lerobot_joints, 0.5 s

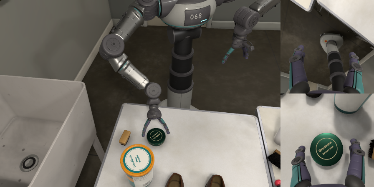R joints 68 56 68 96 18 46 4, 392 -280 41, 61 -15 -78, -18 -98 5, 83, tips 0 -50 96, 8 50 97, -8 49 97. L joints 119 32 59 122 104 66 -10, 276 97 220, 0 0 -100, 0 -100 0, 83, tips 0 50 96, 8 -49 97, -8 -49 97. Torso joints 322. Camera 868 -416 766, -69 13 -71, 27 96 -8
{"right_j1.pos": 68.3, "right_j2.pos": 55.6, "right_j3.pos": 67.5, "right_j4.pos": 96.2, "right_j5.pos": 18.0, "right_j6.pos": 46.2, "right_j7.pos": 4.4, "right_grip.pos": 100, "right_thumb_x.pos": 0.0, "right_thumb_y.pos": -50.5, "right_thumb_z.pos": 95.7, "right_index_x.pos": 7.6, "right_index_y.pos": 49.6, "right_index_z.pos": 96.8, "right_middle_x.pos": -7.6, "right_middle_y.pos": 49.3, "right_middle_z.pos": 97.1, "left_j1.pos": 118.9, "left_j2.pos": 32.4, "left_j3.pos": 59.1, "left_j4.pos": 121.8, "left_j5.pos": 104.5, "left_j6.pos": 66.0, "left_j7.pos": -10.4, "left_grip.pos": 100, "left_thumb_x.pos": 0.0, "left_thumb_y.pos": 50.0, "left_thumb_z.pos": 96.0, "left_index_x.pos": 7.6, "left_index_y.pos": -49.3, "left_index_z.pos": 96.7, "left_middle_x.pos": -7.6, "left_middle_y.pos": -49.3, "left_middle_z.pos": 96.7, "t1.pos": 322.4}

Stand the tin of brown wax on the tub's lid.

{"right_j1.pos": 64.6, "right_j2.pos": 52.0, "right_j3.pos": 67.5, "right_j4.pos": 90.2, "right_j5.pos": 14.9, "right_j6.pos": 43.6, "right_j7.pos": 7.7, "right_grip.pos": 100, "right_thumb_x.pos": 0.0, "right_thumb_y.pos": -50.3, "right_thumb_z.pos": 95.8, "right_index_x.pos": 7.6, "right_index_y.pos": 50.1, "right_index_z.pos": 96.9, "right_middle_x.pos": -7.6, "right_middle_y.pos": 49.3, "right_middle_z.pos": 97.1, "left_j1.pos": 118.9, "left_j2.pos": 32.5, "left_j3.pos": 59.1, "left_j4.pos": 121.8, "left_j5.pos": 104.4, "left_j6.pos": 66.0, "left_j7.pos": -10.4, "left_grip.pos": 100, "left_thumb_x.pos": 0.0, "left_thumb_y.pos": 50.0, "left_thumb_z.pos": 96.0, "left_index_x.pos": 7.6, "left_index_y.pos": -49.3, "left_index_z.pos": 96.7, "left_middle_x.pos": -7.6, "left_middle_y.pos": -49.3, "left_middle_z.pos": 96.7, "t1.pos": 322.5}
